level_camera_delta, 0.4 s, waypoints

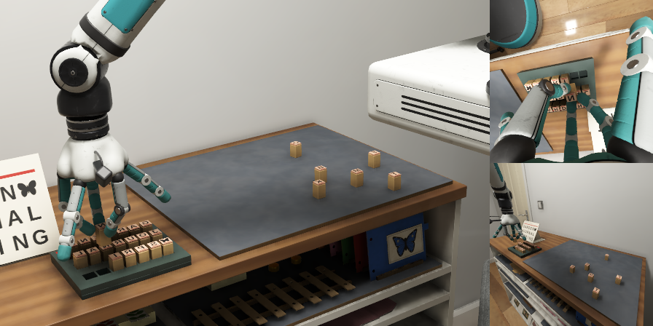R -240 499 1042, 1 100 0, -83 1 56, 18, tips 0 -15 147, 110 -35 132, 11 14 146, -10 15 147, -110 -35 132. Base. Camera 1444, -2 36 93, 100 4 0

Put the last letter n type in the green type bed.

R493517493500502501496t500502499i500500500m500500500r501498499l500500500 B500500500
